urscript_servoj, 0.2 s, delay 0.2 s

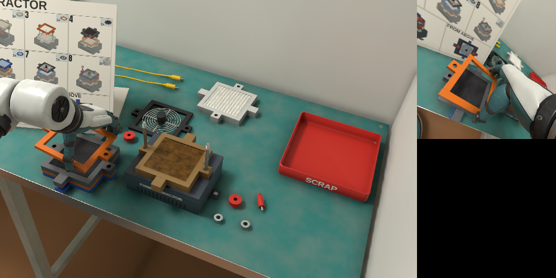R joints -9 11 114 8 -68 5, 398 -276 74, 0 0 -100, 100 0 0, 96, tips 15 -17 120, 21 114 120, 4 113 123, -13 112 119, -28 104 102. Torso joints 451. Base. Camera -125 -735 733, 68 25 -69, 39 -92 6
servoj([-0.1574, 0.1964, 1.9911, 0.1425, -1.1782, 0.0903])
rq_move(0)
set_thumb([0.015, -0.017, 0.120])
set_index([0.021, 0.114, 0.120])
set_middle([0.004, 0.113, 0.123])
set_ring([-0.013, 0.112, 0.119])
set_little([-0.028, 0.104, 0.102])
set_torso([0.451])
set_base([0.000, 0.000, 0.0000])

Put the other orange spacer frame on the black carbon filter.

servoj([-0.1568, 0.1439, 1.9711, 0.0527, -1.1573, 0.0502])
set_thumb([0.013, 0.005, 0.125])
set_index([0.022, 0.099, 0.125])
set_middle([0.004, 0.100, 0.125])
set_ring([-0.013, 0.106, 0.121])
